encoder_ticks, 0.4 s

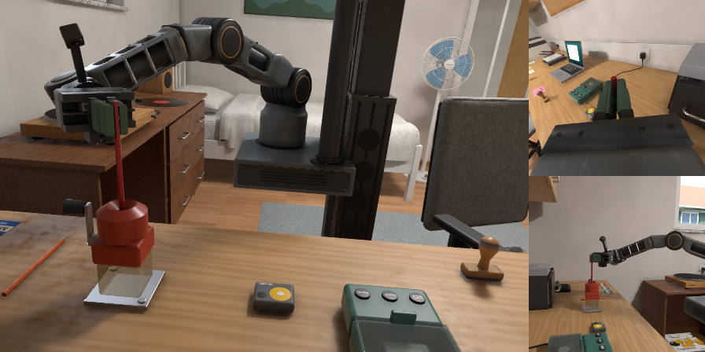R joints -56 62 51 96 77 66, 286 650 258, -66 75 0, 75 66 0, 6. Torso joints 414. Camera 72 1139 371, 3 -94 -34, -100 -5 6
1416,2752,2628,3139,2923,2804,6,414

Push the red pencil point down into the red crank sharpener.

1410,2773,2619,3122,2909,2795,0,414
